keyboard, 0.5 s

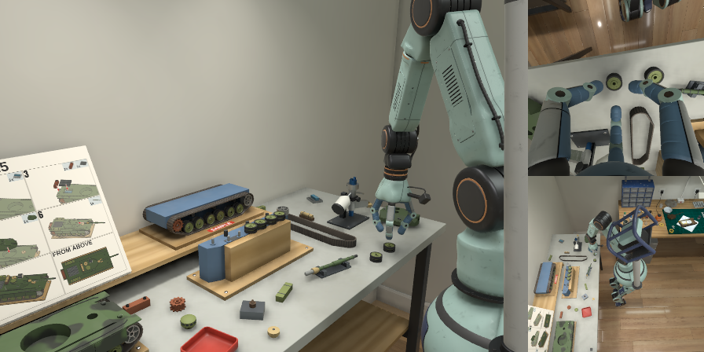R 342 470 1062, 0 100 -1, -99 0 -15, 43, tips 0 -30 146, 25 15 146, -26 15 146. Base. Camera 530, 0 28 96, 100 0 0

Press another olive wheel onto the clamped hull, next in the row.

> f2
